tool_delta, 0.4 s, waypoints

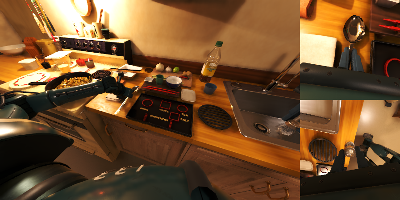R 410 235 165, 0 100 1, 8 1 -100, 28. L -128 411 504, 24 76 60, 92 0 -38, 8. Base. Head 20 42. Camera 422, 0 67 74, 100 0 0

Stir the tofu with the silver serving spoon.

R500500500500500500491 L547492440499500501492
